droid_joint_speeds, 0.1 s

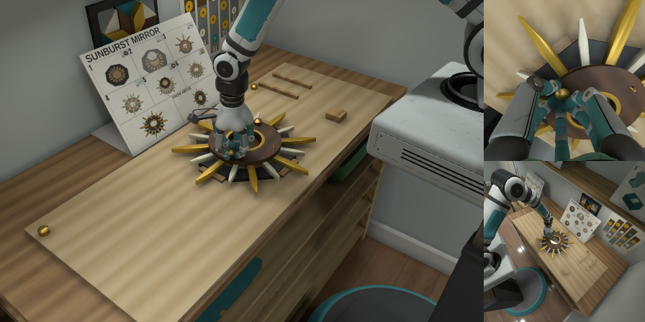R joints -21 49 104 0 27 104, 537 181 63, 0 0 -100, 12 -99 0, 19, tips 0 -22 147, 4 12 135, -8 13 140, -15 6 144, -17 -1 145. Torso joints 788. Base. Camera -103 817 743, 54 -57 -62, -72 -69 1

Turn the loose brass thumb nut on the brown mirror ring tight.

[0.00, 0.01, -0.02, 0.00, 0.01, -0.01, 0.99, 0.000, 0.000, 0.000, -0.012, 0.032, -0.013, 0.006, 0.006, 0.021, 0.130, -0.001, -0.067, -0.017, 0.004, 0.028, 0.000, -0.004, 0.001, 0.01]
